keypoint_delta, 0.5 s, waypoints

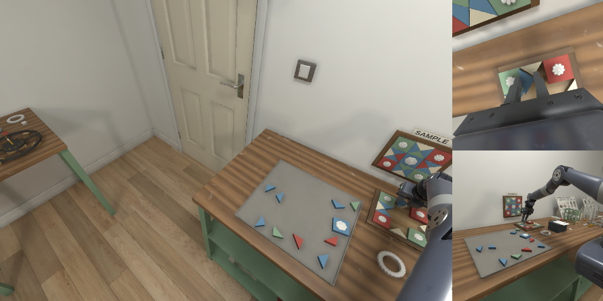R 722 713 441, 25 91 32, 79 0 -62, 27. Base. Camera 771, 0 70 72, 100 0 0

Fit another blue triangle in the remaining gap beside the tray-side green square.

R499502500505500497497500503 B500500500
